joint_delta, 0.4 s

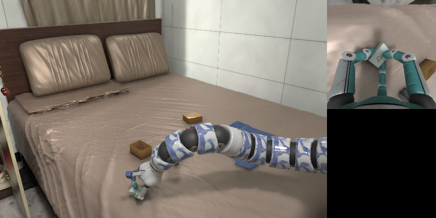R joints -51 8 29 25 34 -32 107, 790 107 24, 56 4 -83, 48 -83 28, 26, tips 0 -26 146, 11 6 141, -20 15 146. Torso joints 297. Camera 241 713 668, 53 -76 -38, -82 -57 -2

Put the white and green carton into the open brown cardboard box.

R534517499504531480471485t500510496i500500500m508487495
